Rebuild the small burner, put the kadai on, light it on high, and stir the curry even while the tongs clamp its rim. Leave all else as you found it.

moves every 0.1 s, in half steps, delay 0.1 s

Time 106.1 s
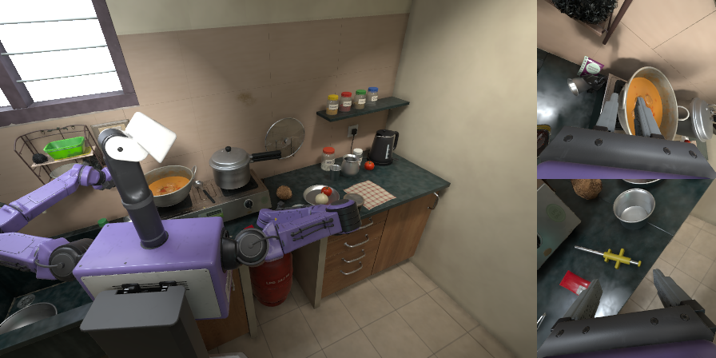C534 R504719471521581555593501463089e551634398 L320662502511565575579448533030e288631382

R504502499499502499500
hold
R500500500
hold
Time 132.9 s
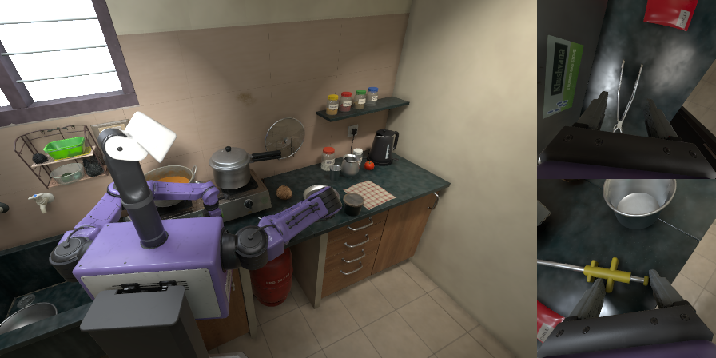C534 R510741488522582554593498464080e541637418 L426722481500600501556500417063e356639444

R499500501500500500510
L499500501
R500502503
hold
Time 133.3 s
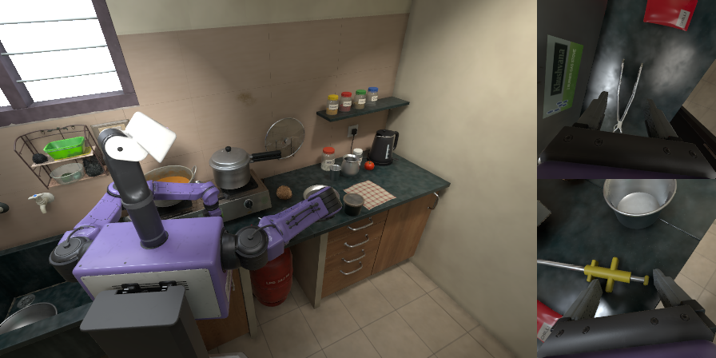C534 R510741488522582554593498464089e541637418 L426722481500600501556500417063e356639444

hold
hold
hold
hold
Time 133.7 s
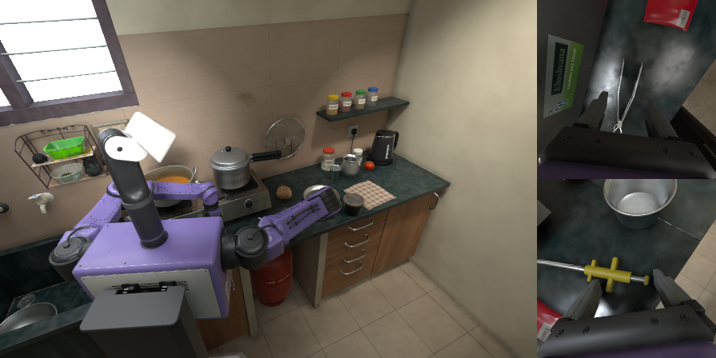C534 R510741488522582554593499464090e541637418 L426722481500600501556500417063e356639444

R499494499 L500500500499500501500
R499484496 L500502500
R496468490 L499502501
R496454487
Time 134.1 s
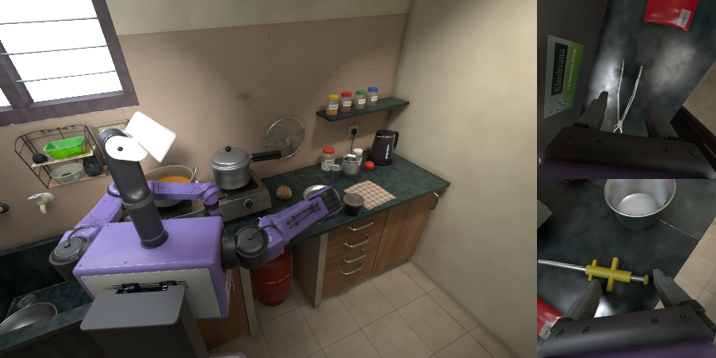C534 R509740487522582554593498464090e541637417 L426722482500600500556500417063e357639444

R493446484
R492448483
R493458487
R496470490
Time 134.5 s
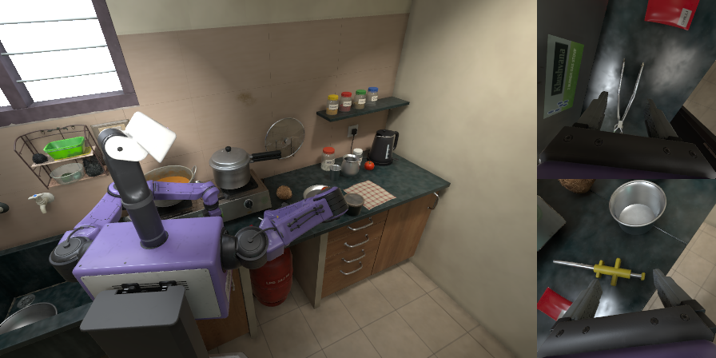C534 R508731485522581554593498464090e544633412 L426722482500600500556500417063e357639444

R499482496
hold
R500498500
hold
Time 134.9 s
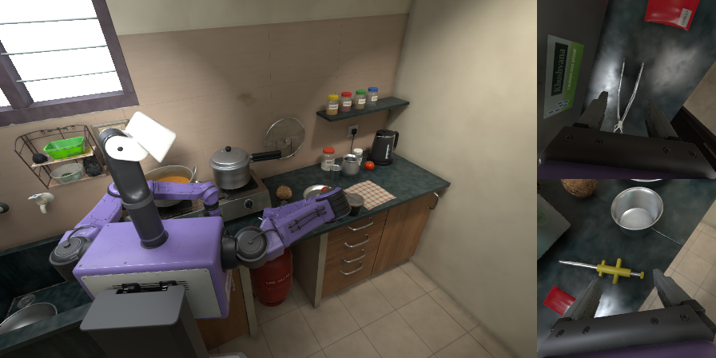C534 R508728484522582554593498464090e546632410 L426722482500600500556500417063e357639444

hold
hold
hold
L500510497
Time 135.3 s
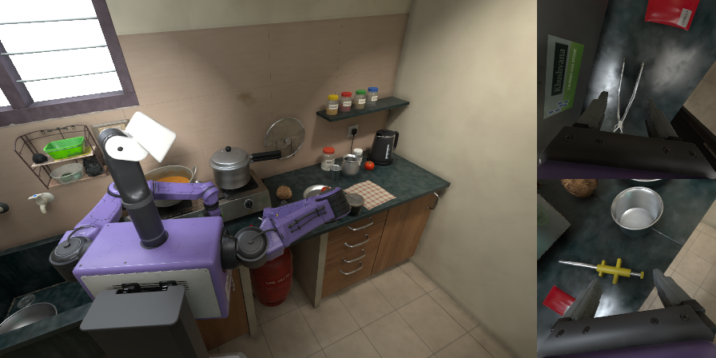C534 R508728484522582554593498464090e545632410 L426722482500600500556500417063e357639444

L499524496499500499500
L499546493
L499564493
L499574496500502500500
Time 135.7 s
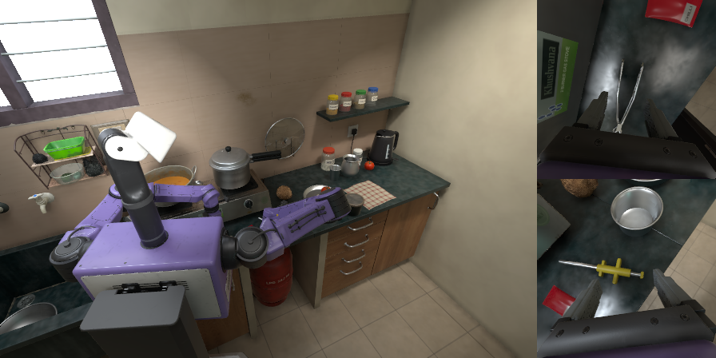C534 R508728484522582554593498464090e545632410 L426727481500600499556499417063e357641444

L499574496
L499562499
L500550497
L500532500
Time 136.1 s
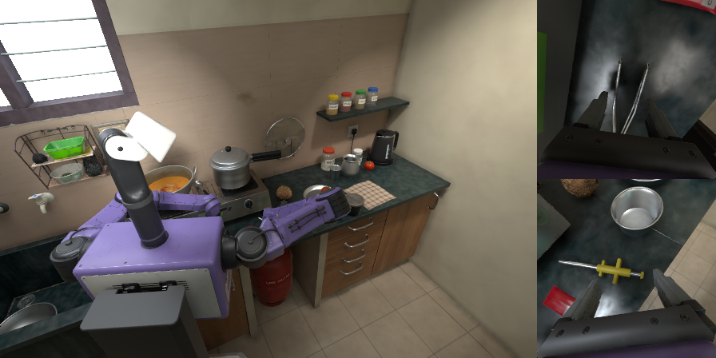C534 R508728484522582554593498464090e545632410 L426739480500600499555499416063e359649443

L500522500
hold
L500504500
hold
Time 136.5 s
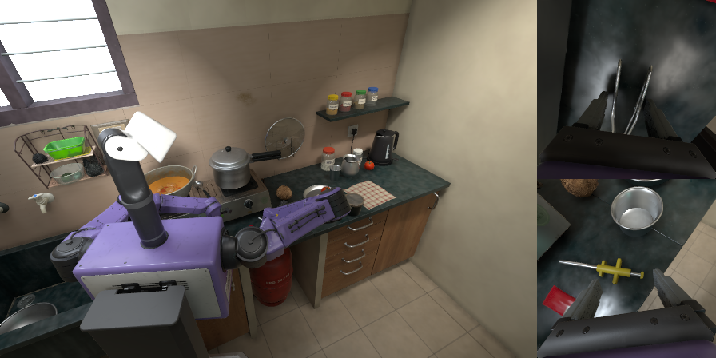C534 R508728484522582554593498464090e545632410 L426743480500600499555499416063e360652443

L501500499500500500460
L500500500500500500460
L500500500500500500460
L499500499500500500490
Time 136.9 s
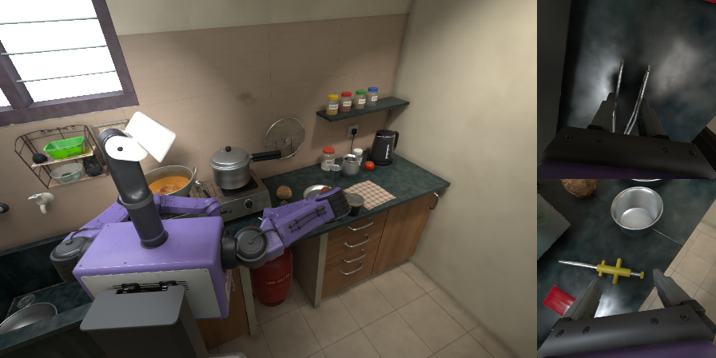C534 R508728484522582554593498464090e545632410 L426743480500600500555500416039e360652443

L499500499500500500490
L499500499500500500490
hold
hold
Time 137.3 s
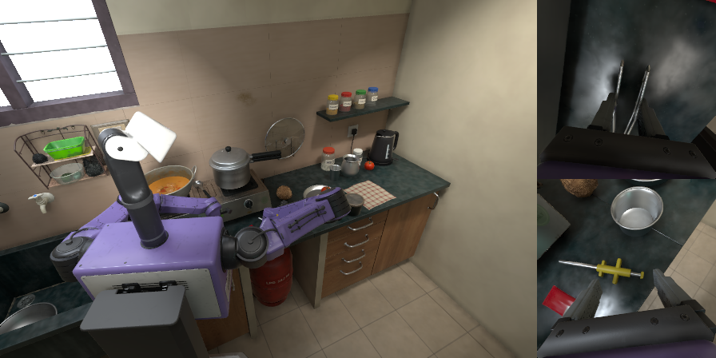C534 R508728484522582554593498464090e545632410 L426743480500600500555500416039e360652443

R499484510501504499500 L500490500
R500466523504510499494 L500476503
R500434542510518499500 L503450511507498499500
R498410555514524500487 L505428523517496497500
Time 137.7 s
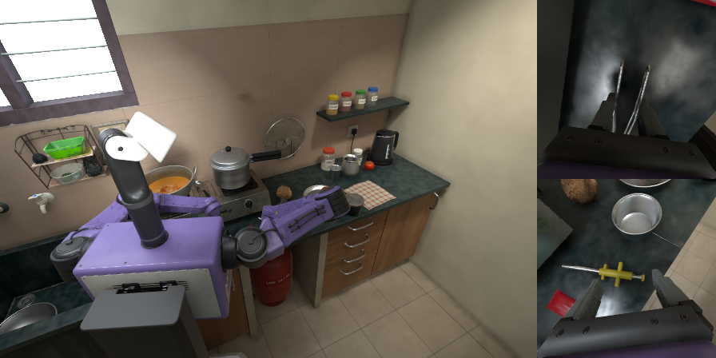C534 R508725486524581554592498461084e545631411 L426741480500600500555500416039e360651443

R494386562517530503500 L517410543535496493500
R491374559517534506484 L529400561552494488500
R487366552517534509500 L542394574564494479500
R486362542515534510485 L556388574568494469500
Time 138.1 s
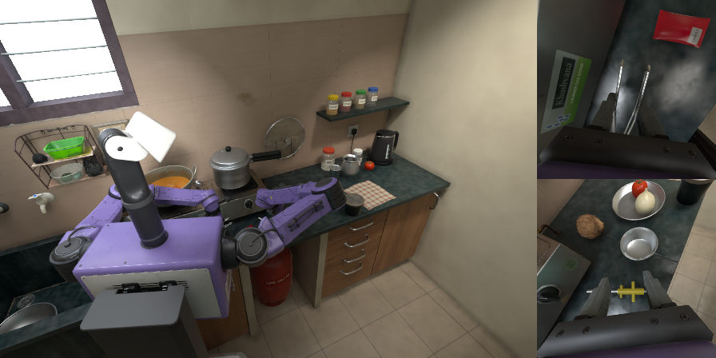C534 R507705497533576556583505445057e542625413 L429725489505597523558516420039e356642444

R481362530513534513500 L567382566567498462500
R476360518510534516487 L576374551565502455500
R469362505508532520500 L582366535560506450500
R465362496507532524493 L583360519557512444500e469506497
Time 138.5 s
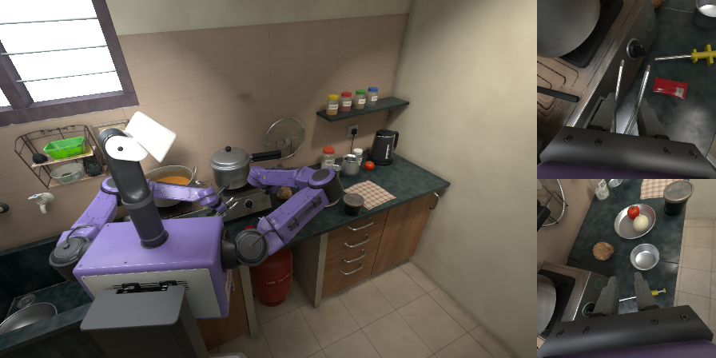C534 R504681502538575555569516430029e539617414 L441705500525577559565532431039e353635443

R461366483505528525500 L585356501553516442500e466520497
R458368471503526528500 L582356484549522441500e466534497
R452372460500522531500 L577354464544526442500e469544497
R451376450497520534500 L571356447540530444500
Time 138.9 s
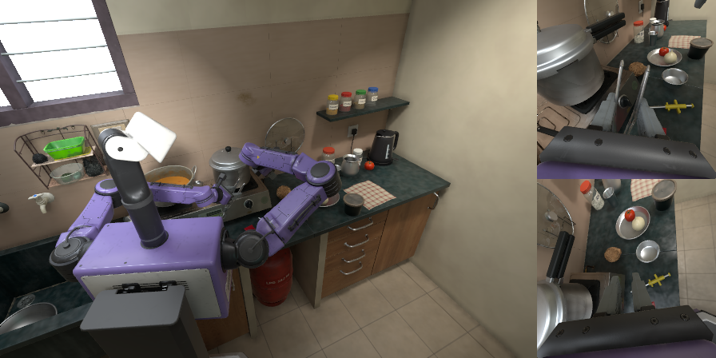C534 R497657498534579551553529420022e537609411 L456680500553542574569530434039e347636443

R450380440494518534500 L563360430539534445500
R448384433493514535500 L554366416536538448500
R448388425493510535500 L543376401534544449500
R448394419491506537500 L535384387533546454500
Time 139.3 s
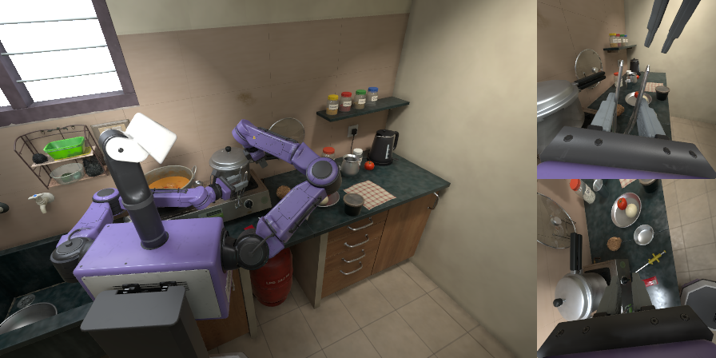C534 R488636488521586546537536414022e536604407 L467655488575505566563524426039e343646442

R451400413490502535500 L524400373533550459500
R454410416488500531500 L515414362534550463500
R465430430491498525500 L504438359534550469500
R475452449493498518500 L495460361533548476500
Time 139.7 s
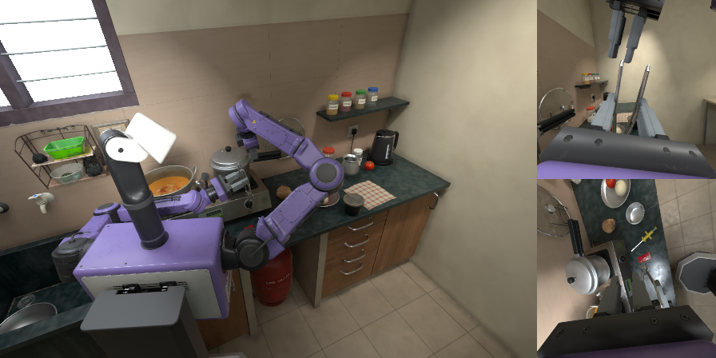C534 R479618473504591540529538412022e536600401 L471638465589475538545527415039e340660438

R487474473 L491484388526538483500
L492496421520528489500
R499498499499500501500 L496502456
hold
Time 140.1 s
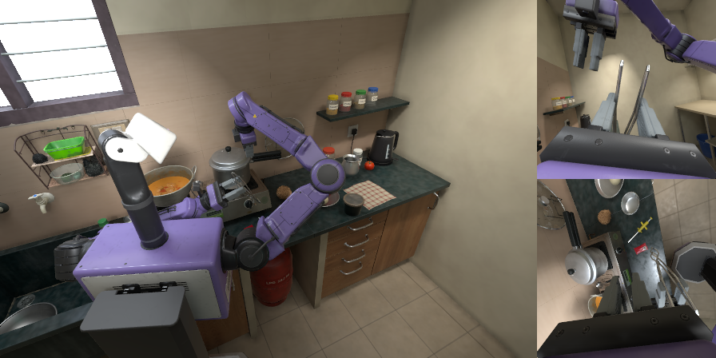C534 R477614468498592538527537411022e537599399 L470634446591462514528536411039e340679430

L500500494501502499500
hold
hold
hold
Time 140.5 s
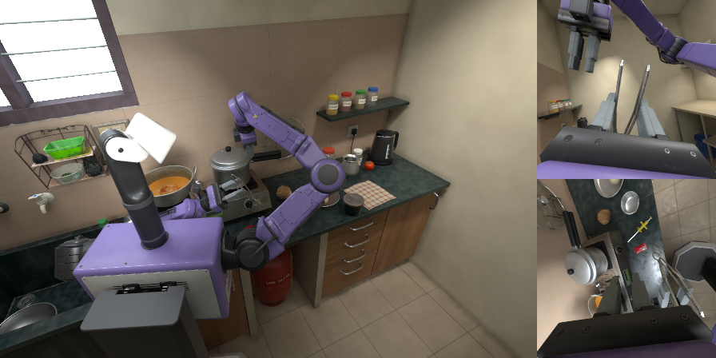C534 R477614468498592538527537411022e537599399 L470635445591461512527537411039e341683428

B499500499
B492500490
B480500473
R503498492 L503498492 B467501454
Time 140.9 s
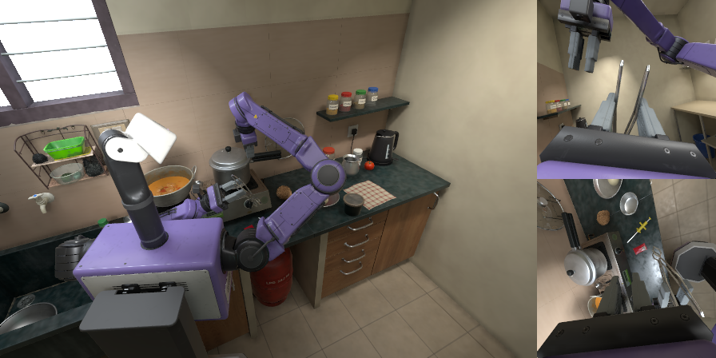C534 R478614467499593538525537411022e537599397 L471635443592461510526537411039e342683427

B459502441
R506494480 B456503438
B459502444
B469501459
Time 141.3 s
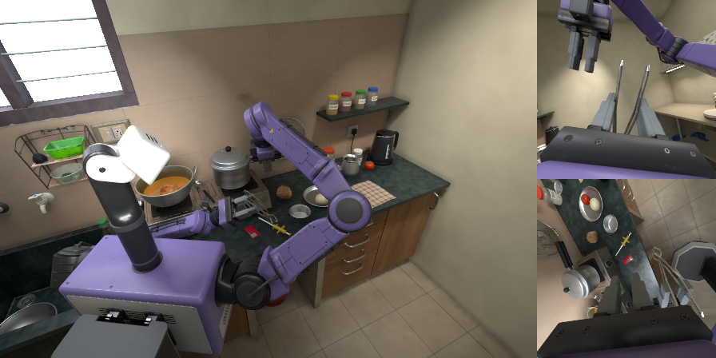C534 R496614436504592538510538408022e542599364 L486635415592461495510537408039e353683423

B483501478
R493504518 B490500498
L498502516 B485500518
B471499536
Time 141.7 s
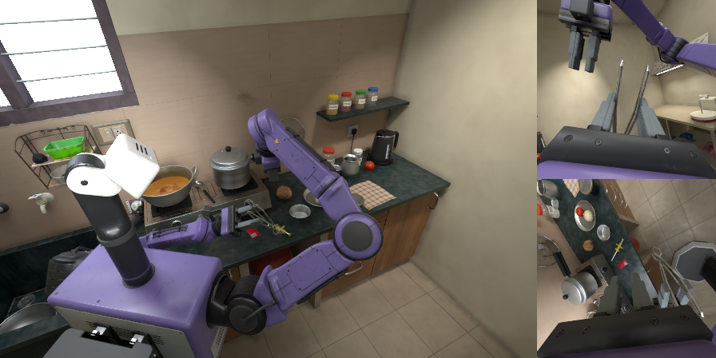C534 R499614426507592538506537407022e542600345 L487635405592461491506537407039e358683419

R494494489 B457498552
R490490479 L490492479 B446497563
B441497569
R496498496 L496498496 B440496570
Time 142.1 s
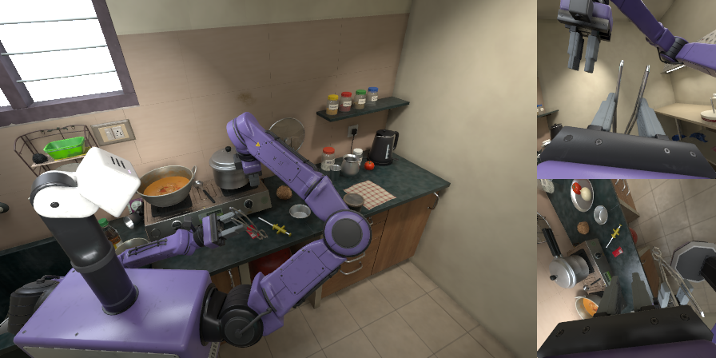C534 R480614419501592538520537409022e536599346 L472635396592461504520537409039e345683394

B444497566
B451498556
R504502504 B463499542
R504500501 B477499527
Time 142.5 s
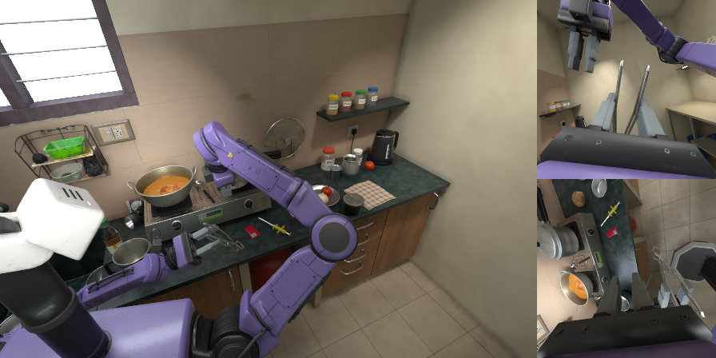C534 R461614407494592538536537414022e528599345 L457635383590461521536537414039e331683356

L501500504 B493500512
R503504511 L503502511 B509500509
L504504513 B524500519
B537501533
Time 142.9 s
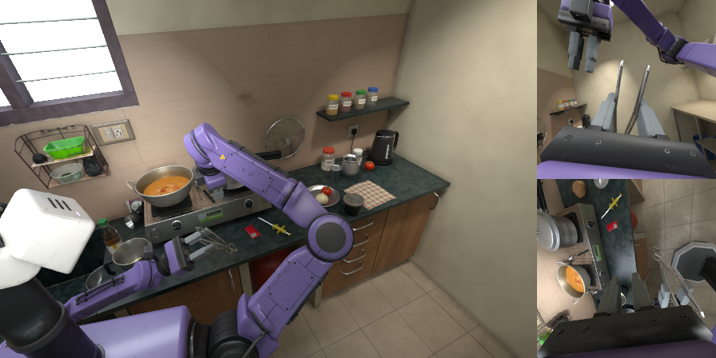C534 R456613406492592538540538416022e526599346 L453634382589461525540537416039e328683347

L494502508 B547502546
R489502506 B556502555
B562503560
L494500503 B566503563
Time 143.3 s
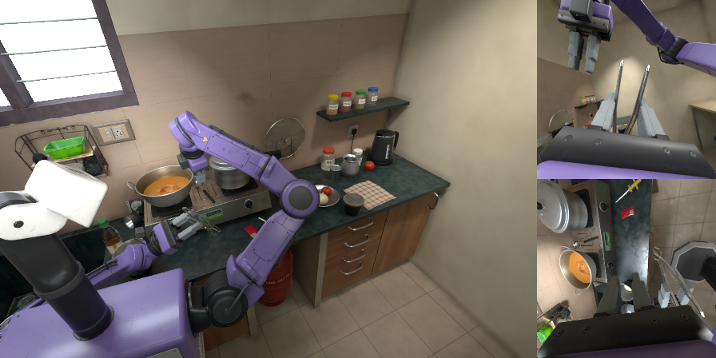C534 R435614431487592536550538422022e514599377 L435635407585461537551537422039e318683353

B566504564
B563503561
B557503555
L500496492 B548502545
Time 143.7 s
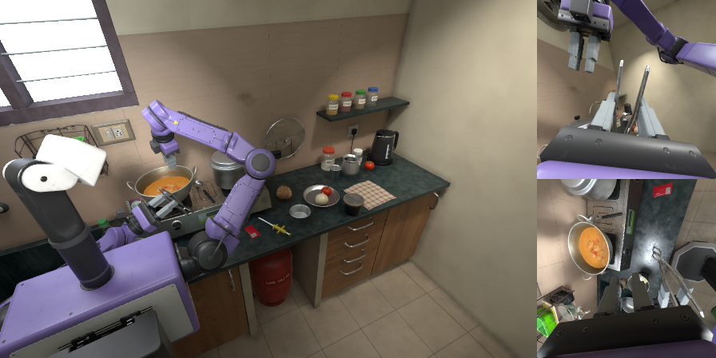C534 R401614459481593533564537432022e489599419 L406635435577461551564537432039e300683360

B537501535
B523501522
L510496493 B510500511
R511496492
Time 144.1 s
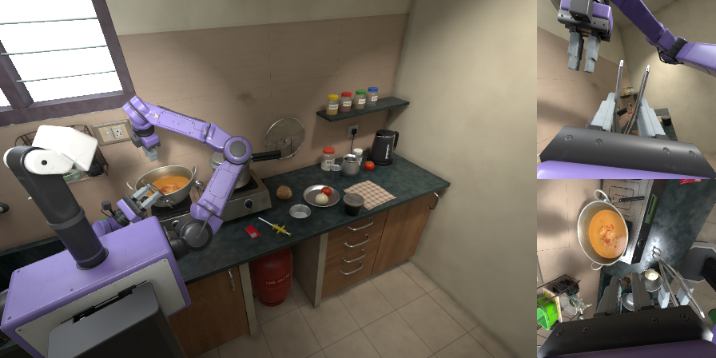C534 R382614470478593531570537439022e471599441 L389635446571461558570537439039e290683363

hold
L504498496
hold
hold
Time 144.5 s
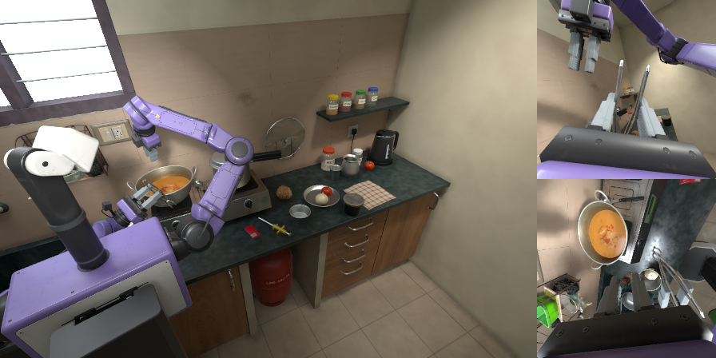C534 R384614468478592531570538439022e470599442 L390635445572461558570537439039e289683363

hold
hold
hold
L498500516500502503500
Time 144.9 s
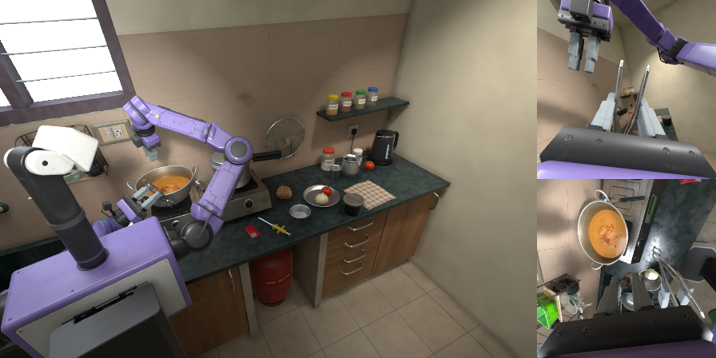C534 R383614469478592531570537439022e470599442 L390635445572461558570537439039e289683363

L494502537500504503500
L484504569500510506500
L477504593500514506500
R494500497500504500500 L465502607500520503500
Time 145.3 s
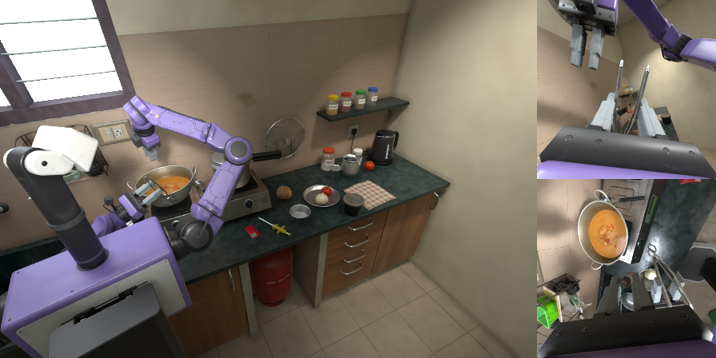C534 R383614469478592531570537439022e470599442 L388635453575463555566539436039e292684365

R486500491500510500500 L458498603500522497500
R472500483501520499500 L458496580500520494500
R463500477500526500500 L466494553501514493500
R463500474500524500500 L480496525e527496519
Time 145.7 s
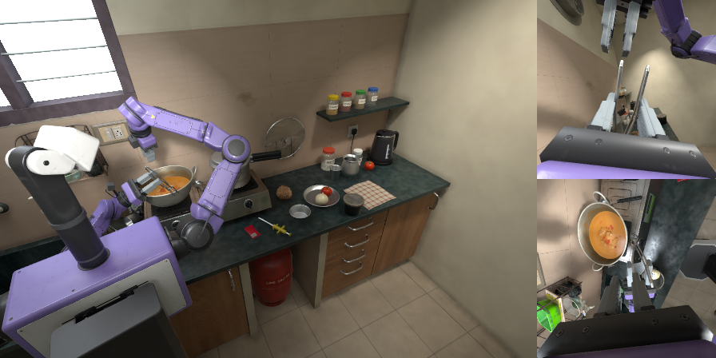C534 R380614467481592533565537434022e468598442 L382635470581462545558538428039e304686372

R472498480499518501500 L491496508
R486498489501510501500
R496500496 L503498500
hold
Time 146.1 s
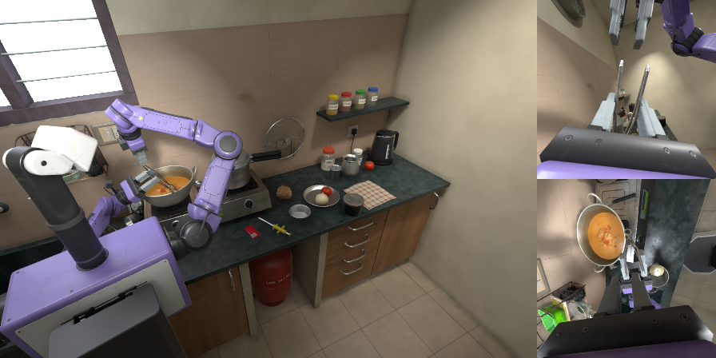C534 R376614464484592535557538427022e463594441 L380635472581461544557537427039e307686375

hold
hold
hold
hold
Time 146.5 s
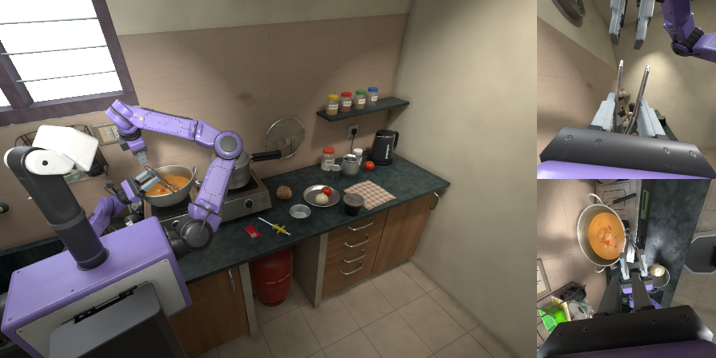C534 R376614464484592535557538427022e463594441 L380635472581461544557537427039e307686375

hold
R500506503 L501500501
R497512506497502500500 L500502503
R494524511 L499504504500502500500
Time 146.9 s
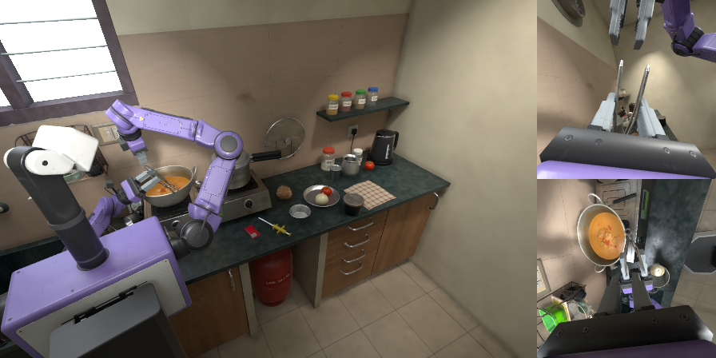C534 R376615464484592535557538427022e463594441 L380635472581461544557537427039e308686375

R491534514 L500506506
R491540517 L500506506
R493540516 L501506504
R494536514
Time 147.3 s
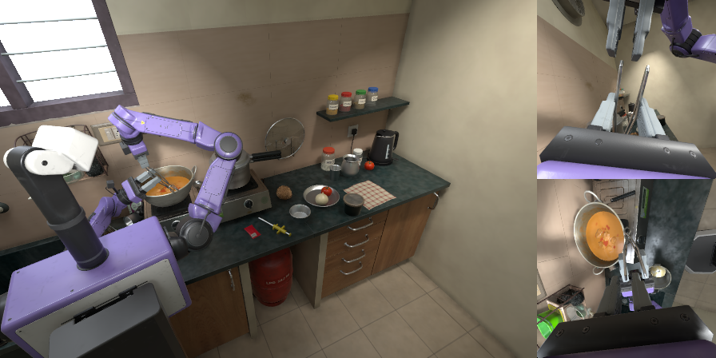C534 R374621467484593534557537426022e463596443 L380636473581461543557537427039e308685375

R496532510 L500500500
R496526507
R496518504
hold
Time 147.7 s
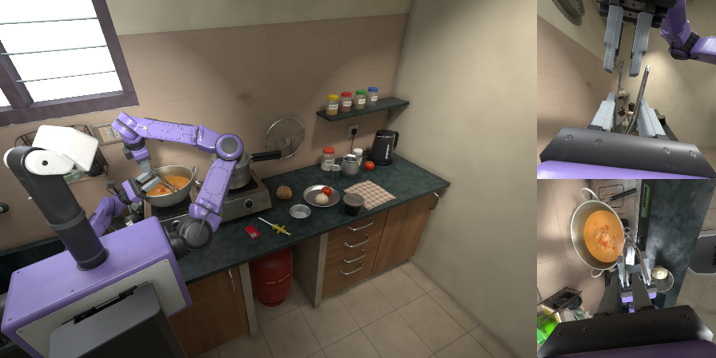C534 R374626469484593534557537426022e463598445 L380636473581461543557537427039e308685375

hold
R500500500
R500500500500500500478
hold
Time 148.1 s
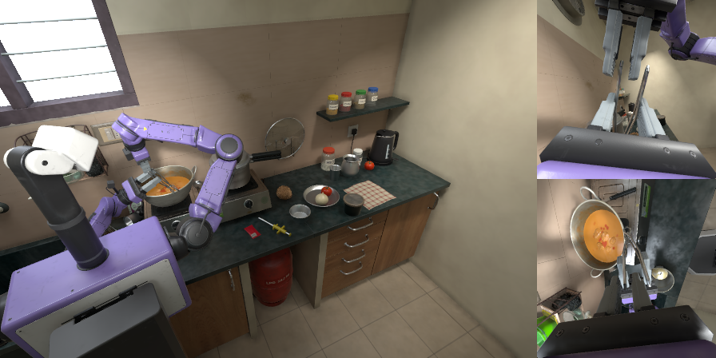C534 R373627469484593534557537426021e463599446 L380636473581461543557537427039e308685375

hold
L500498500501502499500
hold
hold
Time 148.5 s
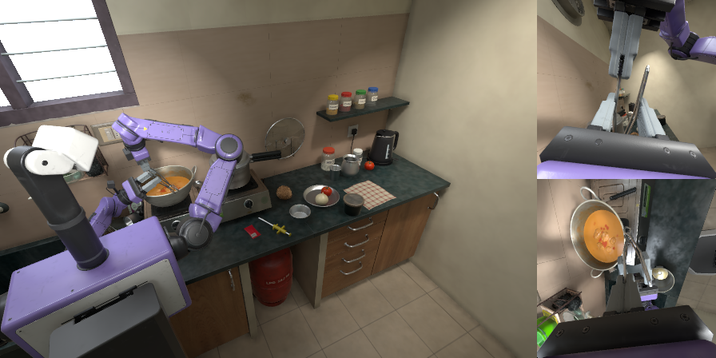C534 R373627469484593534556537426004e463599446 L380636473582461543557538427039e309685375

L499500499500500500500
hold
hold
L500498500
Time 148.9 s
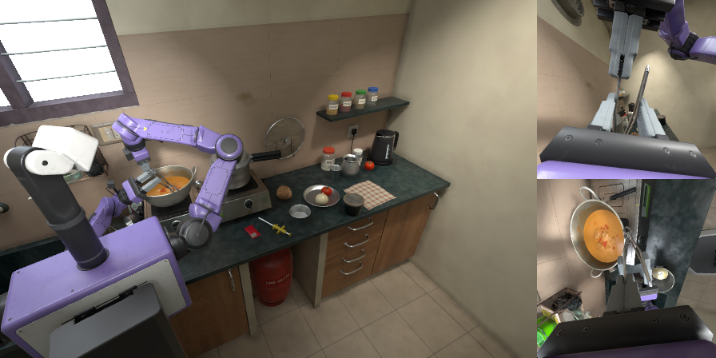C534 R373627469484593534556537426004e463599446 L380636473582461543557538427039e309686375

hold
hold
L500500500500500500540
L499500499500500500540
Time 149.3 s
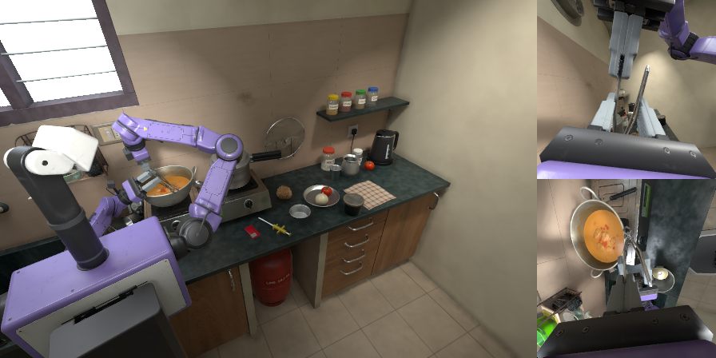C534 R373627469484593534556537426004e463599446 L380636473582461543557538427039e309685375

L500500500500500500540
L500500500500502500515
hold
hold
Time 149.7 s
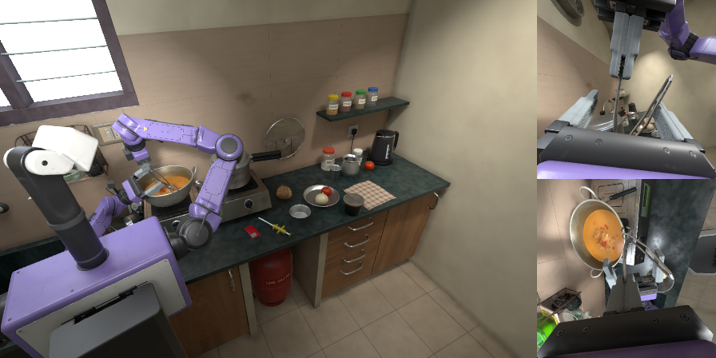C534 R373627469484593534557537426004e463599446 L380636474582461542556538427094e309685375

L500500497
L501500496
L504502493
L507504490
